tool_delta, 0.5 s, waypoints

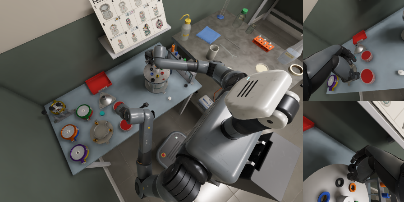R -29 853 695, 0 100 1, -47 -1 88, 35, tips 16 20 124, 26 72 125, 6 72 125, -13 42 59. L -166 798 266, -1 100 -1, 79 1 -62, 37, tips 17 -20 124, 26 -73 125, 6 -73 125, -13 -40 66. Base. Camera 1043, -2 92 40, 100 2 0

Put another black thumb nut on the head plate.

R513515501499501457501t501501500i500501500m500501500r500499507 L499499500499500500501t500500500i500500500m500500500r500500500 B500500500
